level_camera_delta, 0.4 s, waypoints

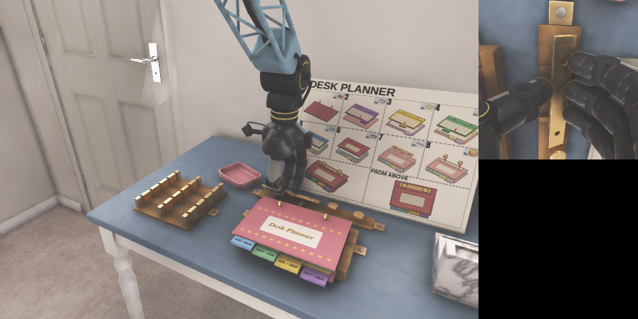R 101 407 647, 3 100 5, 48 -6 87, 10, tips 0 -17 174, 30 17 177, 0 16 177, -30 16 177. Base. Camera 450, -1 46 89, 100 2 0

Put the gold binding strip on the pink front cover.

R505456480500501500497t500502500i500498499m500497499r500500501 B500500500
